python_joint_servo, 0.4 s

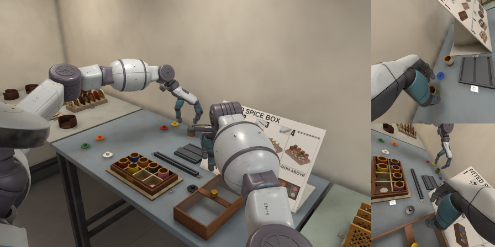R joints 128 26 -79 95 88 -65 6, 772 110 945, 1 0 -100, 45 89 1, 52, tips 21 22 154, 34 94 155, 9 94 155. L joints -31 128 56 58 133 -54 -39, 931 521 903, -1 -1 -100, -85 52 0, 51, tips 21 -22 153, 30 -94 155, 6 -94 155. Torso joints 254. Base. Camera 238 -608 1511, 47 77 -43, 86 -51 1
right.servo_j([2.238, 0.461, -1.370, 1.656, 1.536, -1.128, 0.103])
right.gripper.move(0.052)
right.move_thumb(0.021, 0.022, 0.154)
right.move_index(0.034, 0.094, 0.155)
right.move_middle(0.009, 0.094, 0.155)
left.servo_j([-0.532, 2.229, 0.976, 1.013, 2.320, -0.936, -0.689])
left.gripper.move(0.051)
left.move_thumb(0.021, -0.022, 0.153)
left.move_index(0.030, -0.094, 0.155)
left.move_middle(0.006, -0.094, 0.155)
torso.move(0.254)
base.move(0.000, 0.000, 0.000)

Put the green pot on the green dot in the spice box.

right.servo_j([2.238, 0.463, -1.370, 1.657, 1.536, -1.127, 0.103])
right.move_thumb(0.022, 0.022, 0.154)
left.servo_j([-0.609, 2.288, 0.992, 0.888, 2.344, -0.903, -0.693])
left.gripper.move(0.052)
left.move_index(0.030, -0.093, 0.155)
